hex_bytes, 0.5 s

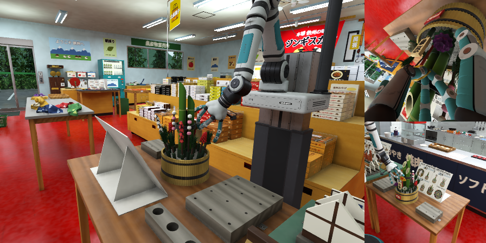R 90 219 903, -58 74 34, -61 -12 -78, 0, tips 0 -6 145, 89 -29 145, 6 7 148, -5 7 146, -90 -30 144. Base. Camera 1190, 0 22 98, 100 -2 0

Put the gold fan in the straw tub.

7FD8178047FC7B094FEF28007B684A8008008008298328337DD83684B800800800800800800
